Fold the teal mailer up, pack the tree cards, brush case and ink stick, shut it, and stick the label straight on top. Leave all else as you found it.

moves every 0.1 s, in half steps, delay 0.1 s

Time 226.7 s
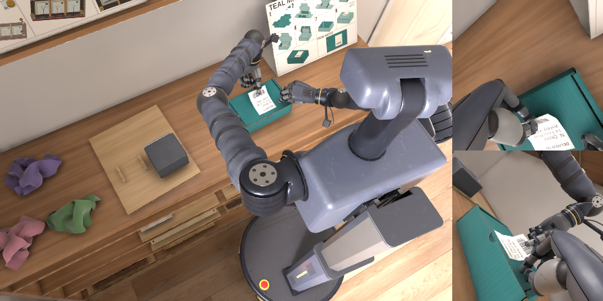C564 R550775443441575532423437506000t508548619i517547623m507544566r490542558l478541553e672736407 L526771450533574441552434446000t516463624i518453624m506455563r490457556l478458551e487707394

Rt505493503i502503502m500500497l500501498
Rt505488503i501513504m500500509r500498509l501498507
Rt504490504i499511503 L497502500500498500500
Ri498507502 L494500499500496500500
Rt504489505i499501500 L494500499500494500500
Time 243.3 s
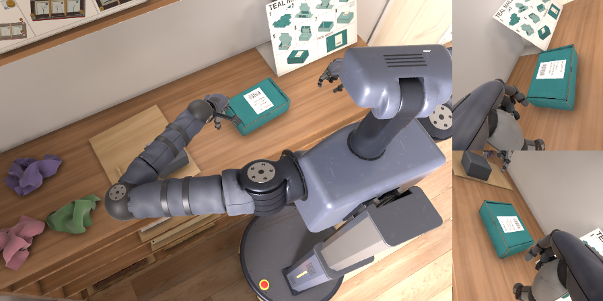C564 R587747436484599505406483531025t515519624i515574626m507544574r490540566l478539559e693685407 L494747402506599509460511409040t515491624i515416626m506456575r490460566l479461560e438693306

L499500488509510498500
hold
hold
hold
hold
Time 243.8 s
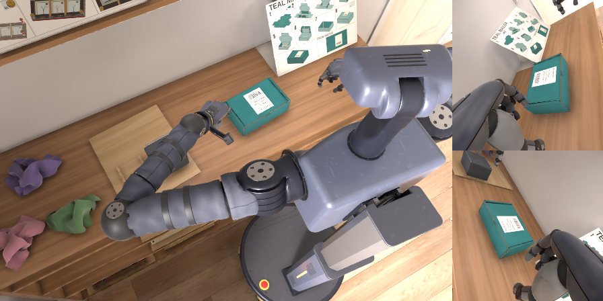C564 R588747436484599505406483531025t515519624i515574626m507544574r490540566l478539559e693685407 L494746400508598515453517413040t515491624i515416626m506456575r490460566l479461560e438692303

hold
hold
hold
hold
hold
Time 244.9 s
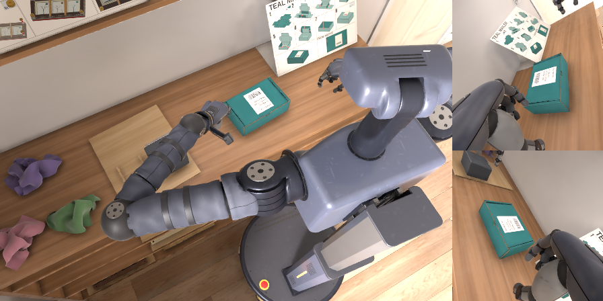C564 R587747436484599505406483531025t515519624i515574626m507544574r490540566l478539559e693685407 L494746400508598515453517413040t515491624i515416626m506456575r490460566l479461560e438692303

done
